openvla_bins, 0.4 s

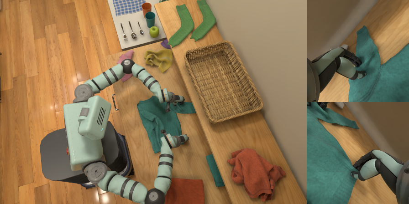R 170 233 1322, 3 37 93, 94 -34 10, 10, tips 13 26 104, 18 48 106, 3 50 105. L 160 13 1412, 4 39 92, -95 31 -9, 23, tips 13 -21 104, 18 -57 106, 3 -57 105. Base. Camera 2130, -4 -38 -93

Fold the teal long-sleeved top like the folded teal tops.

124 130 128 128 128 128 0 128 134 128 128 124 127 128 123 128 123 130 128 128 128 128 30 128 125 128 128 133 128 128 132 128 128 128 128
